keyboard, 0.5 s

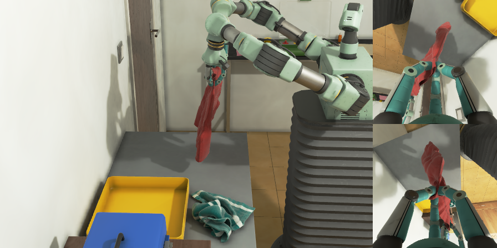R 105 691 1945, -10 98 -14, 64 -4 -76, 3, tips 0 -5 146, 5 7 146, -13 6 146. L 82 691 1737, -8 98 16, -60 8 -80, 0, tips 0 6 147, 7 -8 148, -6 -1 147. Base. Camera 1891, -1 45 89, 100 2 0

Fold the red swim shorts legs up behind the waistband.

R> a44 f9 w2 e2 j7 z34 L> a45 f9 w3 i1 j6 z45
